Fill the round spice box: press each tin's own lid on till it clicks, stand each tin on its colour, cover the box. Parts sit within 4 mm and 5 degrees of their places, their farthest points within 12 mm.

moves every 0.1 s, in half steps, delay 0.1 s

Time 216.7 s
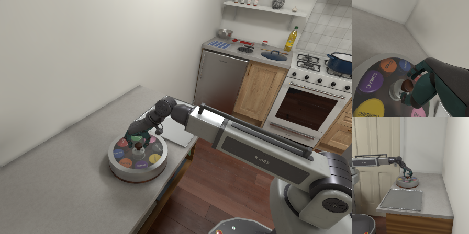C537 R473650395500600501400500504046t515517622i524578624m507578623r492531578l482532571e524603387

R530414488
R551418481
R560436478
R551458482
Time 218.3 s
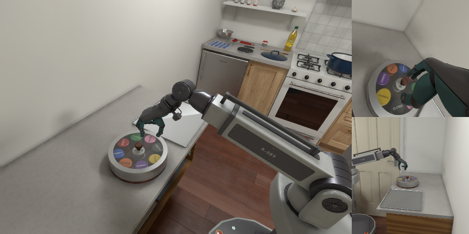C537 R487630390500600501400500504046t515517622i524578624m507578623r492531578l482532571e537587382

done
